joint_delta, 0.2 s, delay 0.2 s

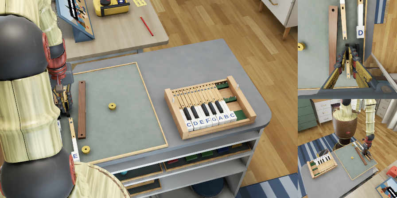R joints -12 31 41 85 1 23 -5, 562 116 767, -1 0 -100, -28 96 1, 10. Torso joints 252. Base. Camera -278 -196 1754, 66 1 -75, 2 -100 1

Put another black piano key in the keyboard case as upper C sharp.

R501446486532499535500490
